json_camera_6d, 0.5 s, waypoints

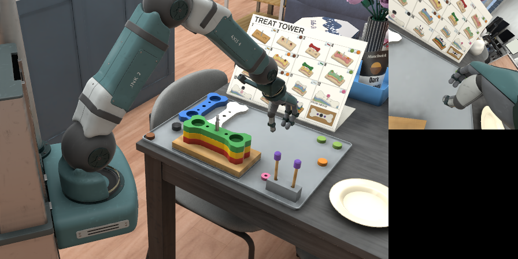R 249 -11 1393, -6 86 51, 83 -24 50, 33, tips 15 24 124, 24 72 125, 7 72 125. Base. Camera 834, 2 -84 -54
{"arm": {"position": [0.249, -0.011, 1.393], "rotation": [-0.554, -0.458, 0.695, 0.830, -0.241, 0.503], "gripper": 0.033, "thumb": [0.015, 0.024, 0.124], "index": [0.024, 0.072, 0.125], "middle": [0.007, 0.072, 0.125]}, "base": [0.000, 0.000, 0.000]}

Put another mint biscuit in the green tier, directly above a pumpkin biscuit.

{"arm": {"position": [0.393, 0.002, 1.469], "rotation": [-0.519, -0.466, 0.716, 0.854, -0.261, 0.449], "gripper": 0.039, "thumb": [0.015, 0.020, 0.125], "index": [0.024, 0.074, 0.126], "middle": [0.007, 0.074, 0.126]}, "base": [0.000, 0.000, 0.000]}
